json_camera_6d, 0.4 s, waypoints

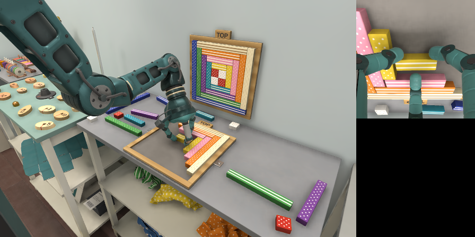R 17 65 753, 11 80 59, -36 -52 77, 42, tips 0 -28 152, 26 15 153, -26 15 153. Base. Camera 472, -3 -86 -52
{"arm": {"position": [0.017, 0.065, 0.753], "rotation": [-0.926, 0.301, -0.228, -0.361, -0.524, 0.772], "gripper": 0.042, "thumb": [0.000, -0.028, 0.152], "index": [0.026, 0.015, 0.153], "middle": [-0.026, 0.015, 0.153]}, "base": [0.000, 0.000, 0.000]}

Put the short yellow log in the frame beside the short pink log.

{"arm": {"position": [0.023, 0.057, 0.756], "rotation": [-0.917, 0.353, -0.187, -0.365, -0.553, 0.749], "gripper": 0.046, "thumb": [0.000, -0.034, 0.154], "index": [0.026, 0.015, 0.153], "middle": [-0.026, 0.015, 0.153]}, "base": [0.000, 0.000, 0.000]}
